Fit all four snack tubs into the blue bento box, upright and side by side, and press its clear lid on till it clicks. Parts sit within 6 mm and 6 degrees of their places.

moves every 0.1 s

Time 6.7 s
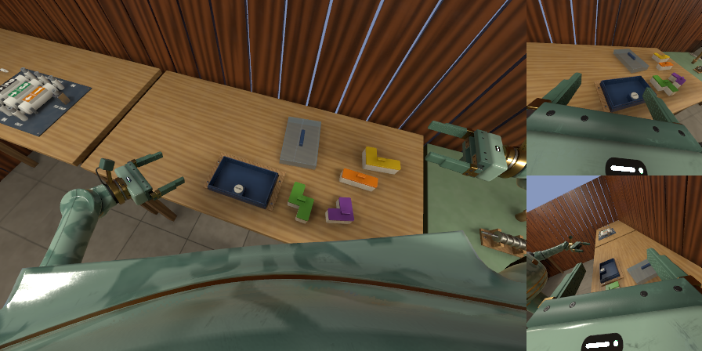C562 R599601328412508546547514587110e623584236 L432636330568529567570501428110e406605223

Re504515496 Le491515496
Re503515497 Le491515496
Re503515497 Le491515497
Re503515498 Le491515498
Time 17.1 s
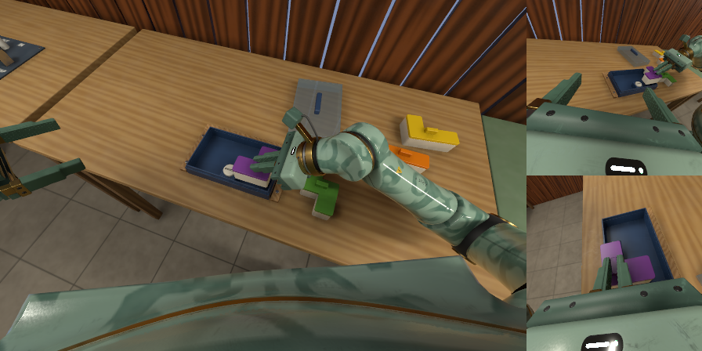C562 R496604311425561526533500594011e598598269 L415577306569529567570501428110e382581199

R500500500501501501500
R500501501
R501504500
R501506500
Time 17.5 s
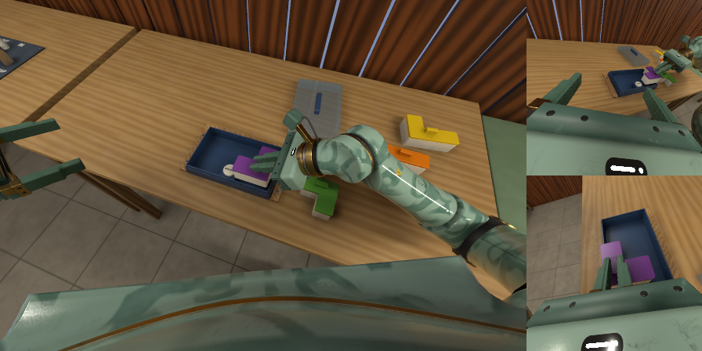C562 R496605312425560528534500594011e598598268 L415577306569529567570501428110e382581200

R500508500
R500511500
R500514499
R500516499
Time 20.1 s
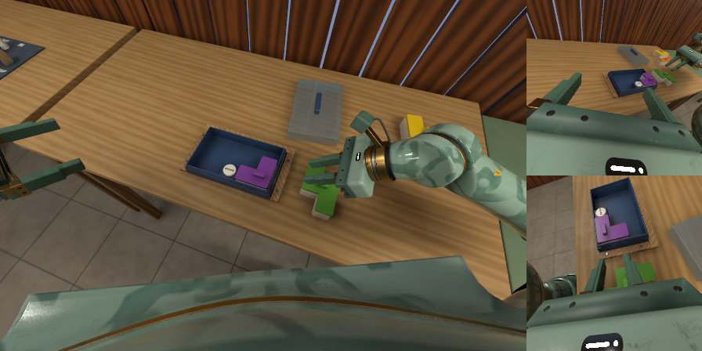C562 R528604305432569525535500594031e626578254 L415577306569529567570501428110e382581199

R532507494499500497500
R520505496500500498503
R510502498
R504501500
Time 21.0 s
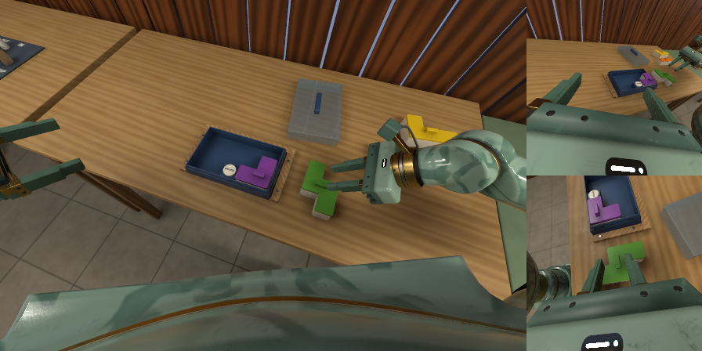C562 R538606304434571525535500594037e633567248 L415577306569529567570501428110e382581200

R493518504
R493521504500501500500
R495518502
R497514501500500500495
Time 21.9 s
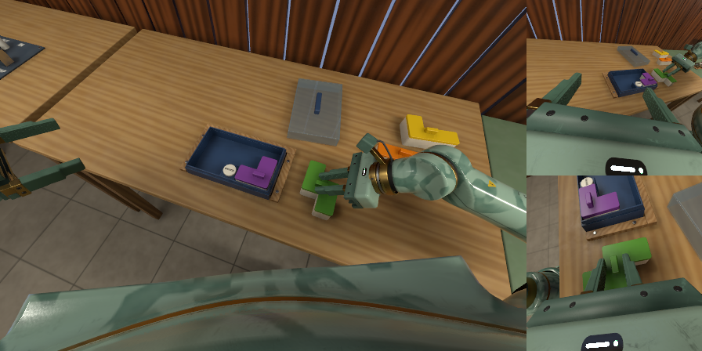C562 R535617306434571525536500593029e628576248 L415577306569529567570501428110e382581199

hold
R500500500500500500478
hold
hold
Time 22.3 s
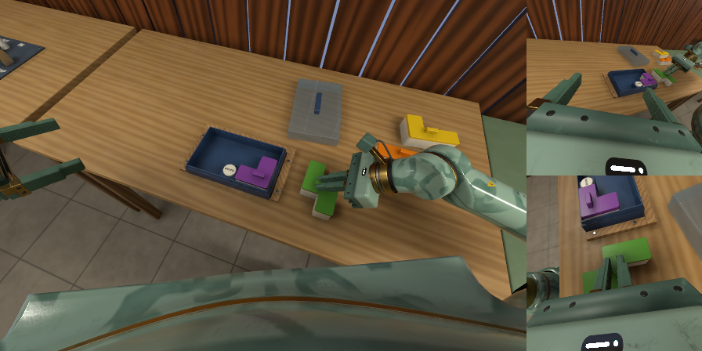C562 R535617306434571525536500593011e628576248 L415577306569529567570501428110e382581199

hold
hold
R500496500500500500496
R500491500
R500479499
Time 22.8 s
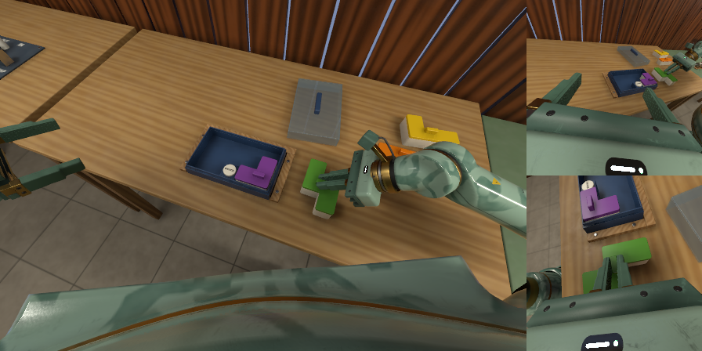C562 R535615306434571525536500593011e628576248 L415577306569529567570501428110e382581199

R500467499500499500500
R498465499500492500500
R495468500500486501500
R491475503500483501500
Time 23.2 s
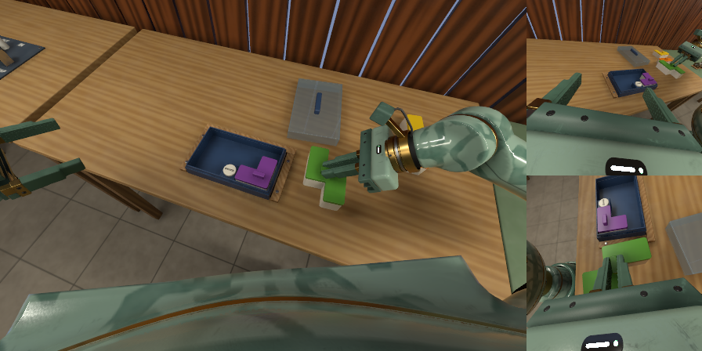C562 R533599306431571515522500598011e630570255 L415577306569529567570501428110e382581199

R488482505500481500500
R484489506500481500500
R482493507500481500500
R482497508500481500500
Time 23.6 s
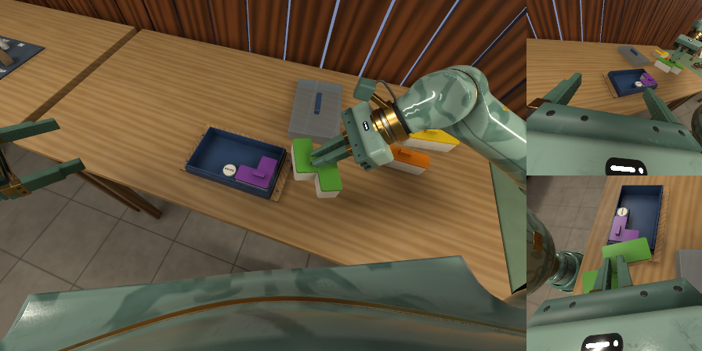C562 R526595309430571494492501600011e622574269 L415577306568529567570501428110e382581199

R482499509501482501500
R482500509501482501500
R482501509500482500500
R483501509500482500500
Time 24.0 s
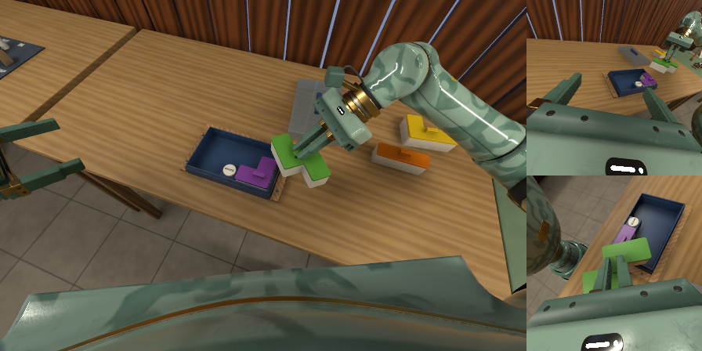C562 R518595313434570474464501593011e611575283 L415577306568529567570501428110e382581199

R483500509501482500500
R483500509501481500500
R483501509500481500500
R484501510500482500500
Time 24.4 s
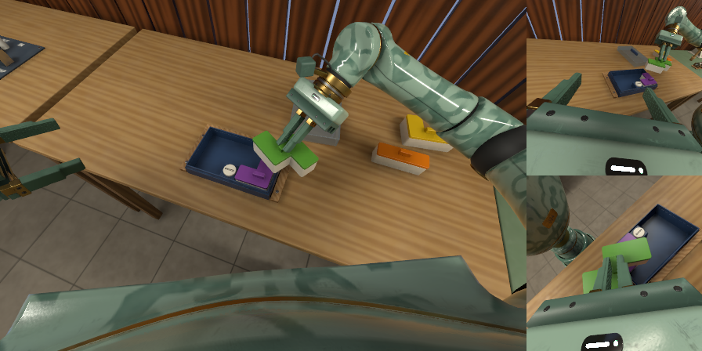C562 R510595317444570456439501579011e599571296 L415577306568529567570501428110e382581199

R484501510501482500500
R484501509501482500500
R484500510501482500500
R484501510500482500500
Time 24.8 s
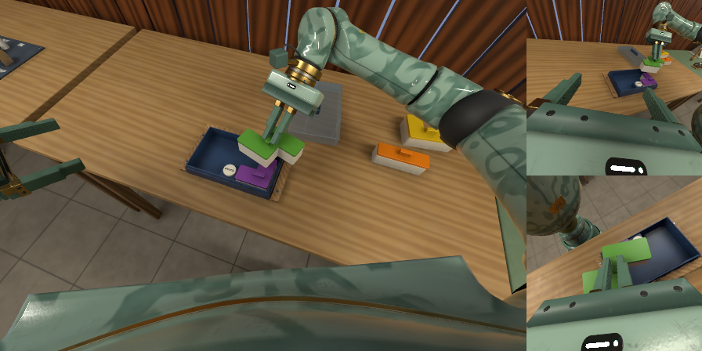C562 R503595321459570442419500558011e584564307 L415577306568529567570501428110e382581199

R484503510500482500500
R483507511501482500500
R483510512501484500500
R487515509501490500500
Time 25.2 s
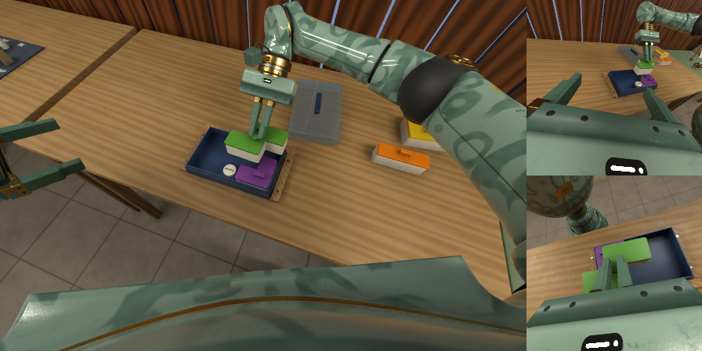C562 R495599326475570434407501536011e564556313 L415577306569529567570501428110e383581199

R494517505
R499513502
R500507500
hold
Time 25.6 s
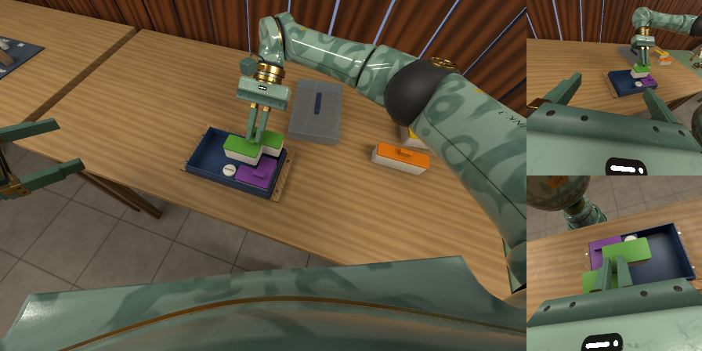C562 R494604327476571434406500535011e559556312 L415577306569529567570501428110e382581199

hold
hold
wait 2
R500500499500499500500
hold
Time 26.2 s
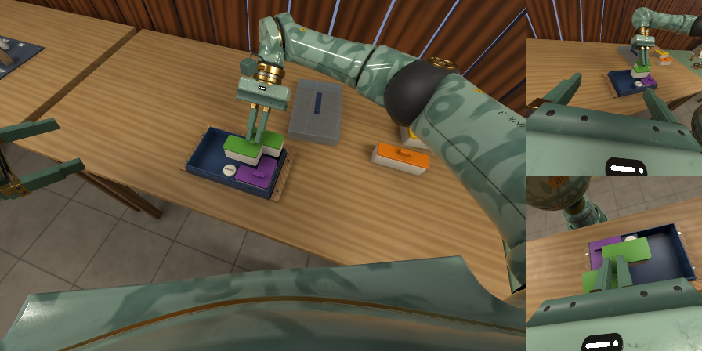C562 R494604327476571434406500534011e559556312 L415577306569529567570501428110e382581199

hold
hold
R501500500500500501500
R500501499500499501500
R500503499
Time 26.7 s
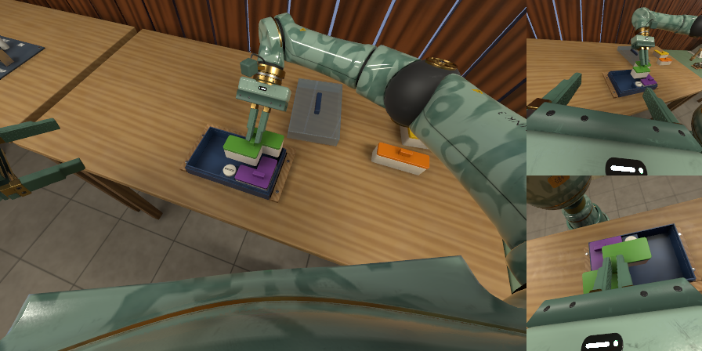C562 R494604327476571434406499534011e559556312 L415577306569529567570501428110e382581199

R500506499
R500509499
R501511500
R501515500
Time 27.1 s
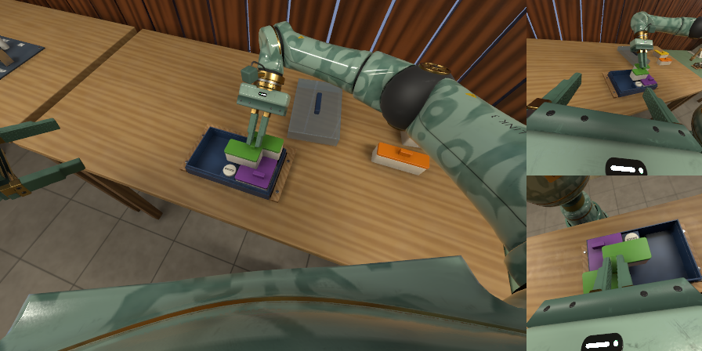C562 R495608327476571433406499533011e558558312 L415577306569529567570501428110e382581199

R500518500
R499518500
R500515500
R501509499
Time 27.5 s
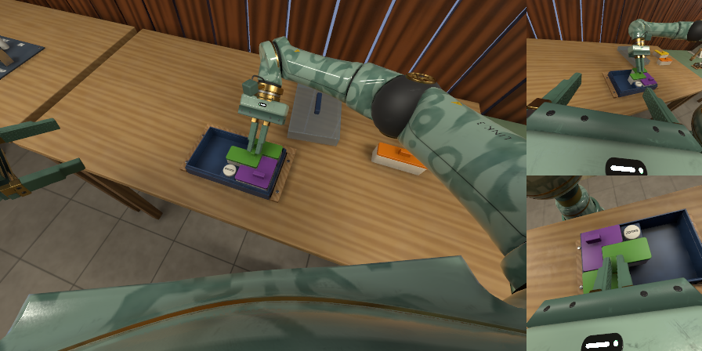C562 R494615327476571433406499533011e555561311 L415577306569529567570501428110e382581199

R500505499
hold
hold
hold
R500500500500500501511
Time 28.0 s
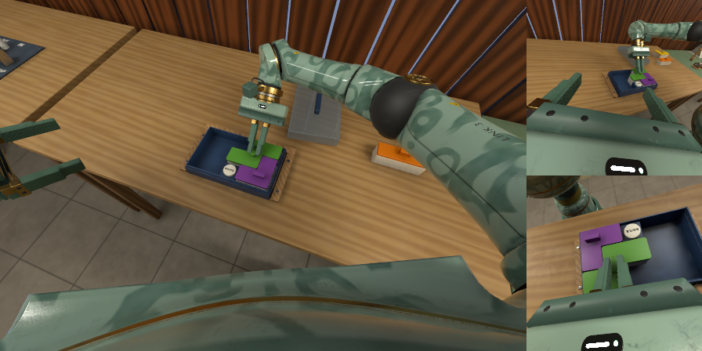C562 R494616326476571433406500533011e555562311 L415577306569529567570501428110e382581199

hold
hold
hold
hold
R501496500
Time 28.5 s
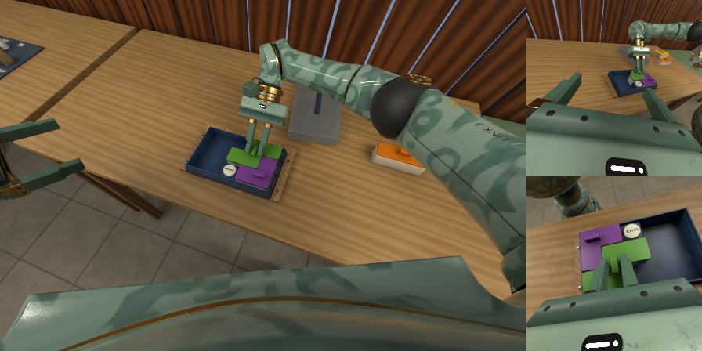C562 R494616327476570433406499533022e555562311 L415577306569529567570501428110e382581199

R501490501
R502478503500501500500
R506468504500502499503e513488504
R520467506501505499500
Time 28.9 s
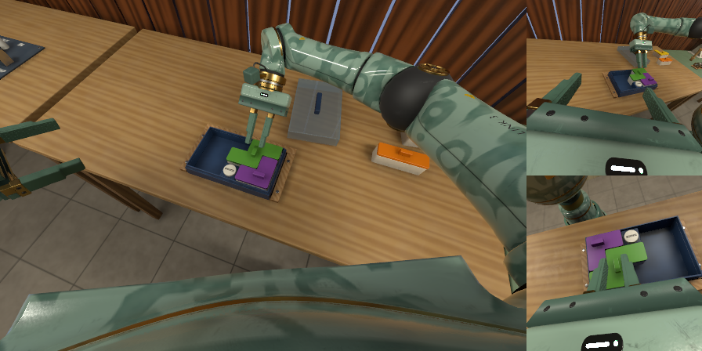C562 R496607328475571434406499535025e559558312 L415577306569529567570501428110e383581199

R533472507501509500503
R543483508501513500500
R547494507501516499503
R548500506502518498500
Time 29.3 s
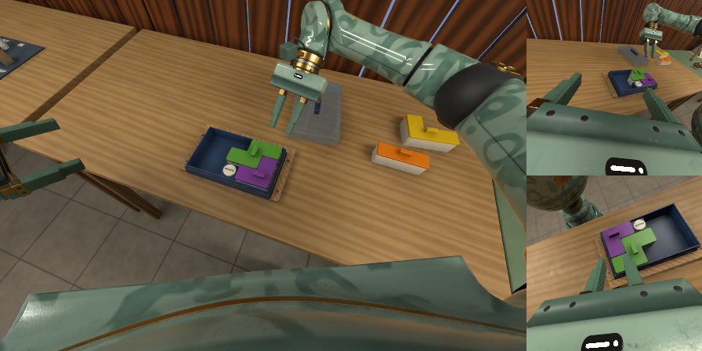C562 R513598332464573442415499552031e581557310 L415577306569529567570501428110e382581199

R548503506502518498503
R549504506501517498500
R549504507501518498504e541505474
R548503507502518498500e538504473
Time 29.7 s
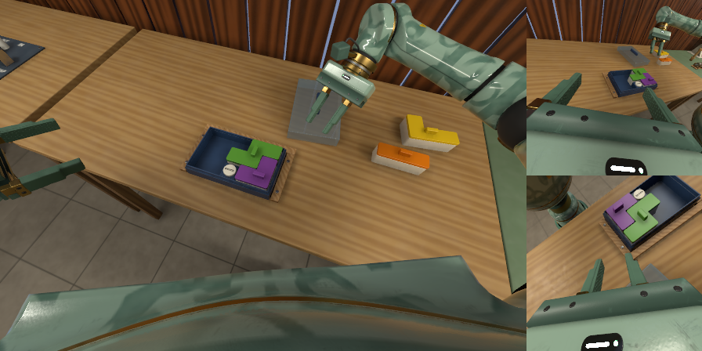C562 R535600335451575456433500574038e603559299 L415577306569529567570501428110e382581199

R549504506502517498500
R549504507501518498500
R549503507501518498500
R550504507501518497500
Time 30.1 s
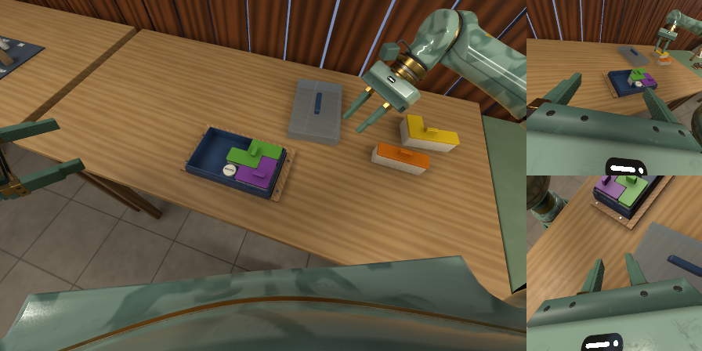C562 R554601338444578471453500588038e617558287 L415577306569529567570501428110e382581199

R549504507501518497500
R549503508500518497500
R550504507500517497500
R550504507500517497500
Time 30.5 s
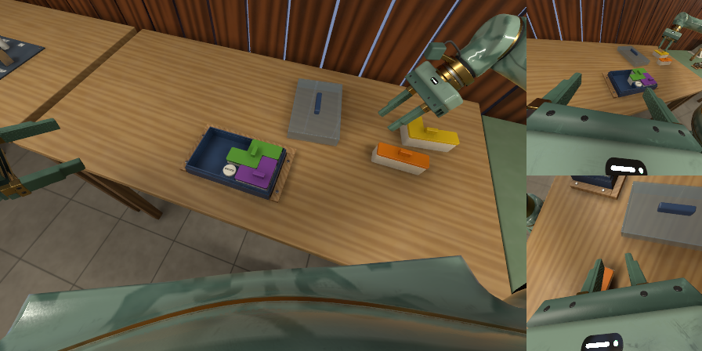C562 R579602342442581489482500598038e626555277 L415577306569529567570501428110e382581199

R551503507501518497500
R551503507500518497500
R551504507500517497500
R550504507500514498500
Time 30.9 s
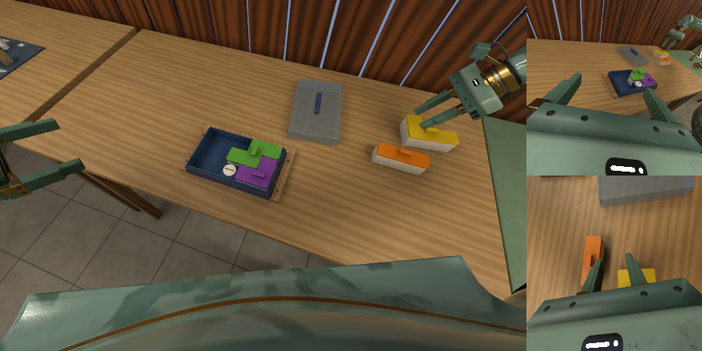C562 R599603345444583503506500600038e630552270 L415577306569529567570501428110e382581200

R546503505500510498500
R536502504500506499500
R525502503
R513501502500501499500
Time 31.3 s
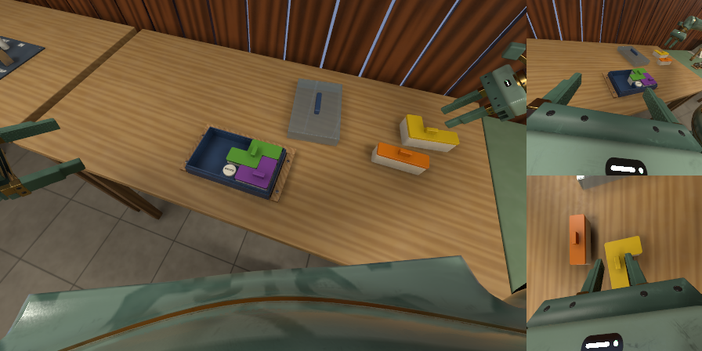C562 R618605347446583510520500598038e630551272 L415577306569529567570501428110e382581199

R505501500
R502501500
hold
hold
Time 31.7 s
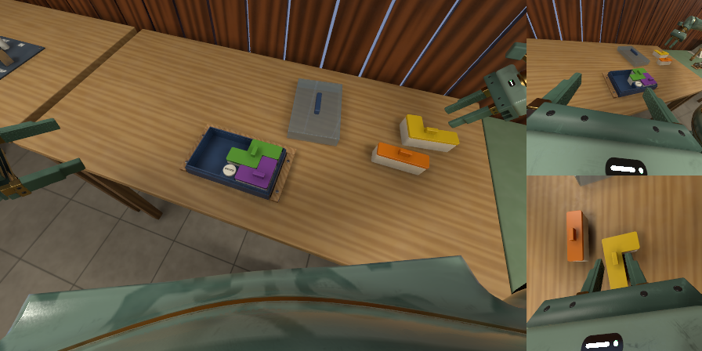C562 R620605347447584511520500598038e630551272 L415577306569529567570501428110e382581199

hold
R497507499
R495514500500500500497
R494520500
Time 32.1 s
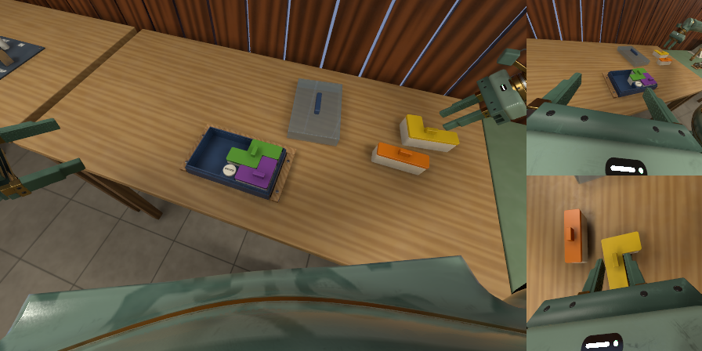C562 R619609347447584511520500598035e629553272 L415577306569529567570501428110e382581200

R494523500500500500497
R495520500
R497515500500500500497
R499509500
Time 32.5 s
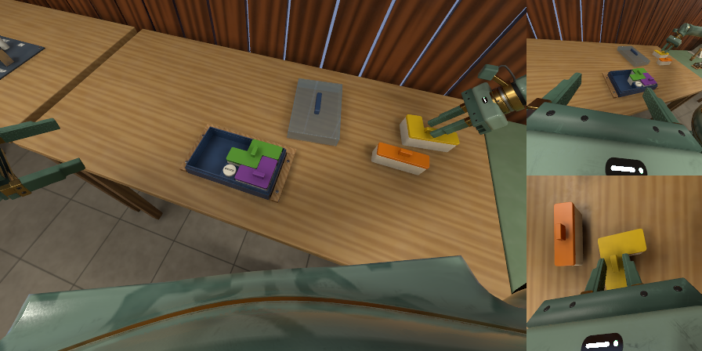C562 R617617347447584510520501598029e628556273 L415577306569529567570501428110e382581199

R500504500
hold
hold
hold
R500500500500500500478
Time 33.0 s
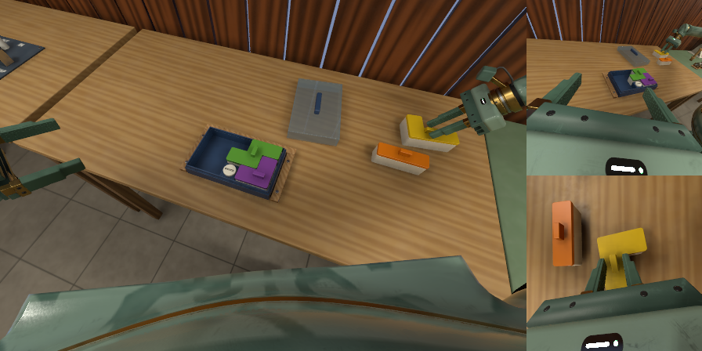C562 R617617347447584510520501598027e628557273 L415577306569529567570501428110e382581199

hold
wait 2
R500499499500500500495
R500495499
R500485500
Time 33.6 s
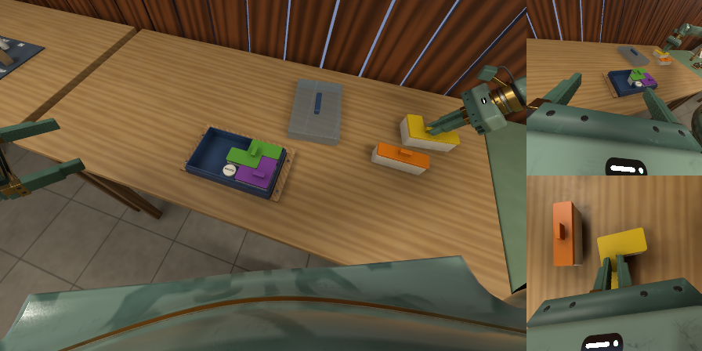C562 R617617347447584510520501598011e628556273 L415577306569529567570501428110e382581199

R500472500
R497462499500502500500
R490456499500504501500
R478462498501507501500
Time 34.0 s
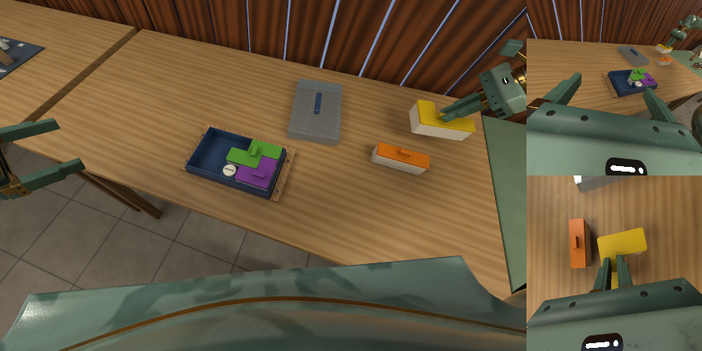C562 R615601347447584512523500597011e631550270 L415577306569529567570501428110e382581199

R464477497500512500500
R454490496500515500500
R451497496500516501500
R450500496500517501500
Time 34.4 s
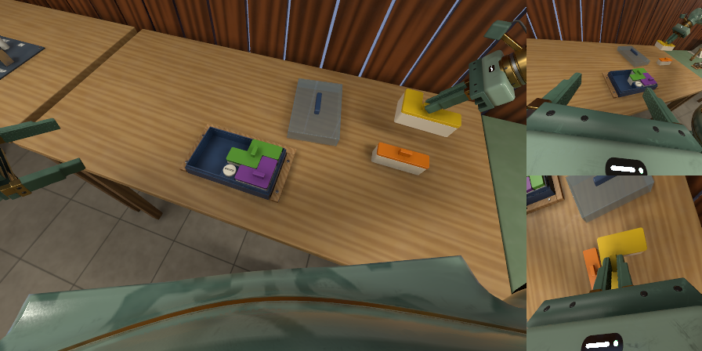C562 R600594346451585522540500592011e635547262 L415577306569529567570501428110e382581199

R451501496500518501500
R451501496500518501500
R451501496500518501500
R451502496500518501500
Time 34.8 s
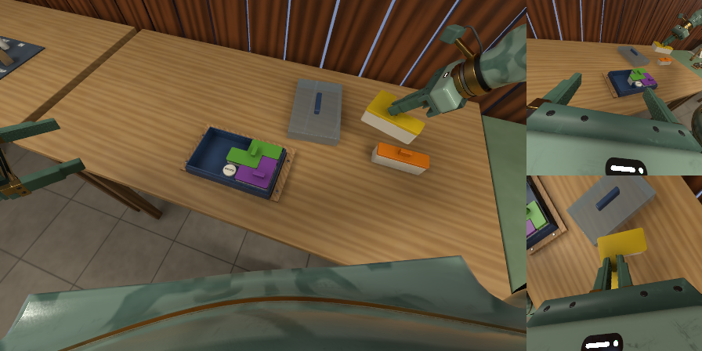C562 R575595344460584536566500575011e634548263 L415577306569529567570501428110e382581200

R452501495500518500500
R452500495500518500500
R452500496500518501500
R453500497500518501500
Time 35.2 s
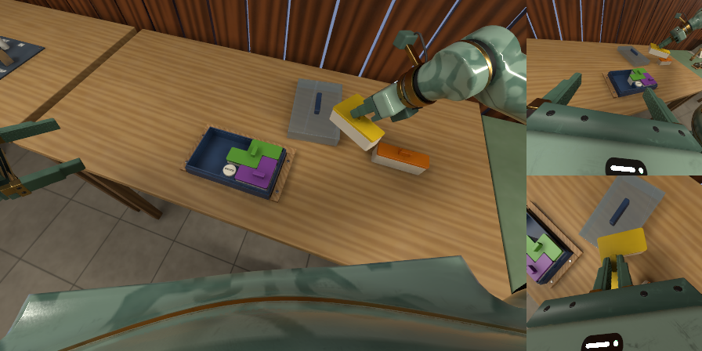C562 R556595342469584544582500557011e627557274 L415577306569529567570501428110e382581200

R453500496500518500500
R455500496501517500500e463509541
R458500496500515500500e466482543
R461500495500514500500e466459545
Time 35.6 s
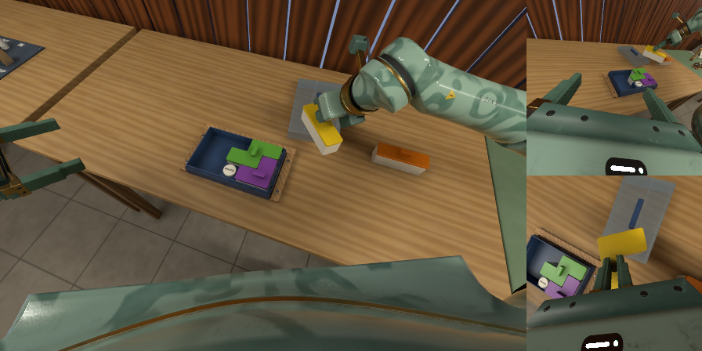C562 R533595340483584551595500531011e611559293 L415577306569529567570501428110e382581199

R460501495500516500500e456453545
R457501495500517500500e443460541
R455500495500518500500e436470533
R454500494500518500500e431475525
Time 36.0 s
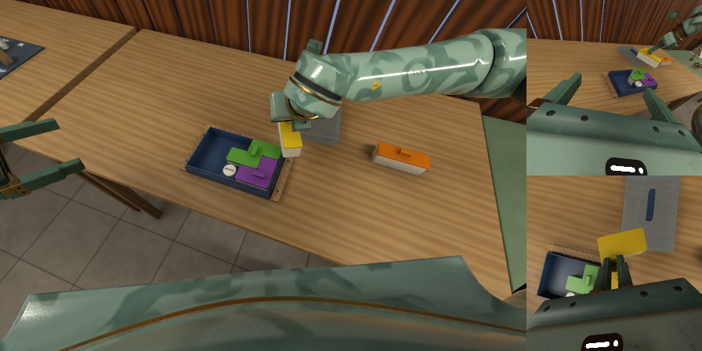C562 R514596338498584554600500505011e587542310 L415577306569529567570501428110e382581199

R453500493500518500500e429475517
R453500493500517501500e429476508
R452500493500516501500e431478500
R451501493500514501500e431481493
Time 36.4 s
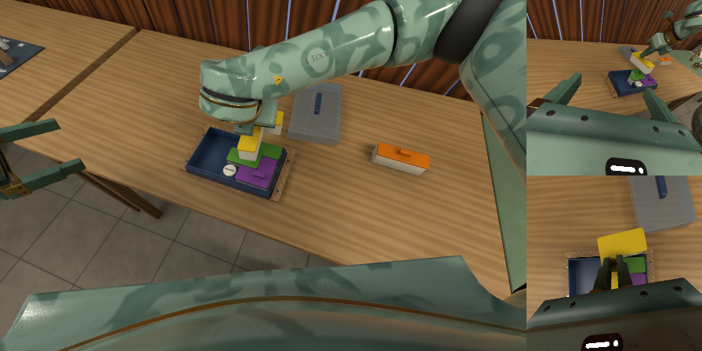C562 R493596336512584553597500478011e556531315 L415577306569529567570501428110e382581199

R453505494500510500500e439489489
R459510494500506500500e450502488
R473515496e471511492
R489517498501500501500e486512496
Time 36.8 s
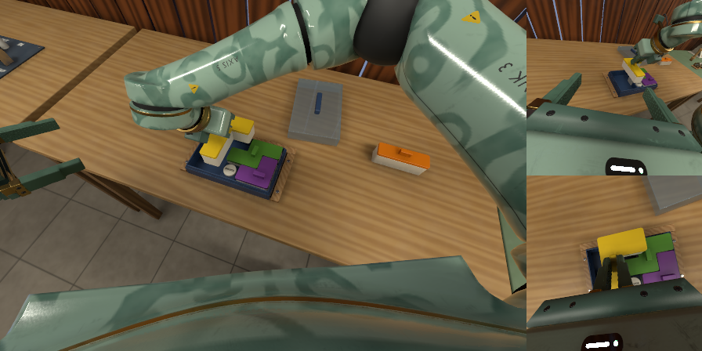C562 R476600333519584551594499467011e534530310 L415577306569529567570501428110e383581199

R498513499e496509499
R500506499
R500502499
hold
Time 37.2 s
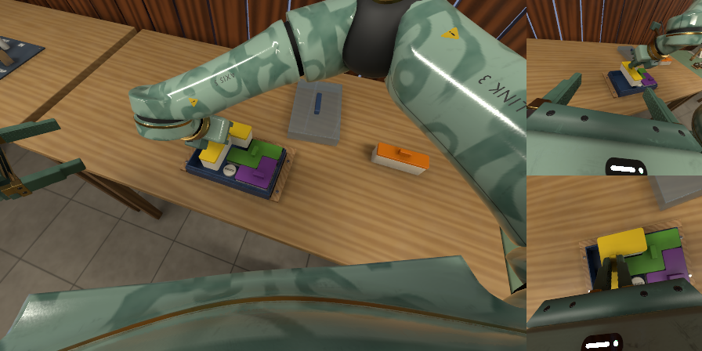C562 R475604333518584552594500467011e533533310 L415577306569529567570501428110e383581199

hold
R501500500
hold
hold
R500500499500501500500
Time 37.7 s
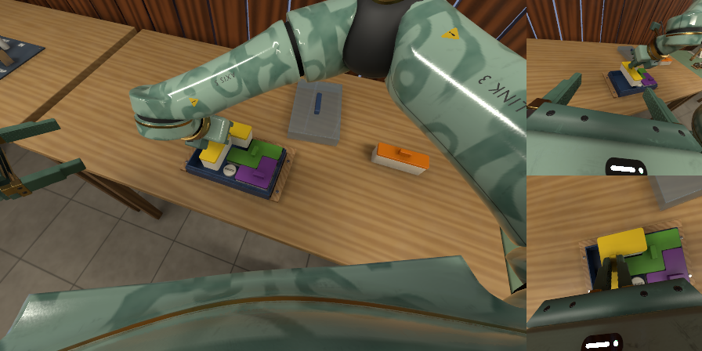C562 R475604333518584552594500467011e533533310 L415577306569529567570501428110e382581199

hold
hold
hold
R500500500499500500500
R499501501498501501500
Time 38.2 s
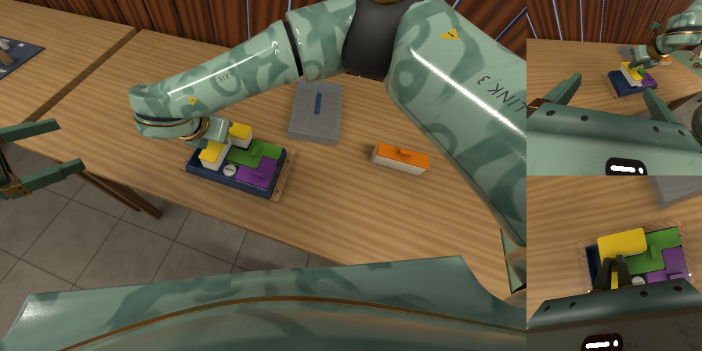C562 R475604333518585550594500466011e533533310 L415577306569529567570501428110e382581199

R499503501
R499506500500500500500
R500509499
R500511499
